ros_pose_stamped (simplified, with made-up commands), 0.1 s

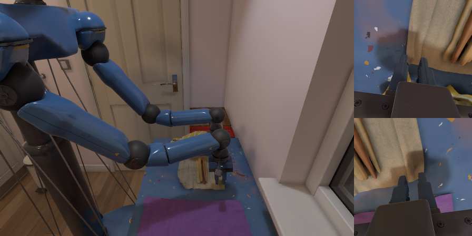R 620 -28 863, 6 0 -100, 100 -5 6, 19. L 628 153 868, 5 1 -100, -100 -1 -5, 20. Base. Camera 494 -612 1504, -7 87 -48, 100 6 -5
right_pose: {position: {x: 0.6199, y: -0.0277, z: 0.8625}, orientation: {x: 0.723, y: 0.690, z: 0.020, w: 0.019}}
right_gripper: {position: 0.0190}
left_pose: {position: {x: 0.6283, y: 0.1527, z: 0.8678}, orientation: {x: -0.710, y: 0.704, z: -0.016, w: 0.021}}
left_gripper: {position: 0.0197}
base: {forward: 0.0000, left: 0.0000, turn_left: 0.000}

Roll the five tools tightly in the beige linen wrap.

right_pose: {position: {x: 0.6167, y: -0.0302, z: 0.8653}, orientation: {x: 0.723, y: 0.690, z: 0.018, w: 0.018}}
left_pose: {position: {x: 0.6257, y: 0.1458, z: 0.8681}, orientation: {x: -0.710, y: 0.704, z: -0.011, w: 0.016}}
base: {forward: 0.0001, left: 0.0000, turn_left: 0.000}
